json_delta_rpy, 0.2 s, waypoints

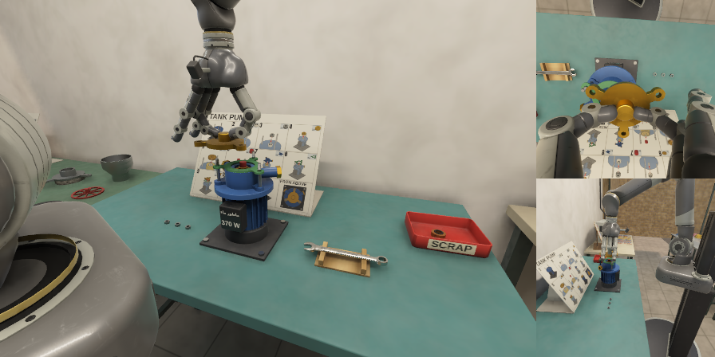R 442 184 251, -1 2 -100, -38 93 2, 22, tips 0 -24 157, 30 108 170, 0 21 160, -30 105 172. Camera 104 -285 371, 66 66 -36, 70 -71 -2

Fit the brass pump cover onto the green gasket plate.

{"arm": {"position": {"x": 24.2, "y": -22.3, "z": -9.1}, "rotation": {"roll": -0.3, "pitch": -0.2, "yaw": -0.1}, "grip": 0.05, "thumb": {"thumb_x": 0.0, "thumb_y": 14.9, "thumb_z": -7.7}, "index": {"index_x": 0.0, "index_y": 0.2, "index_z": 0.1}, "middle": {"middle_x": 0.0, "middle_y": -25.1, "middle_z": -14.9}, "ring": {"ring_x": 0.0, "ring_y": 2.6, "ring_z": -1.8}}}
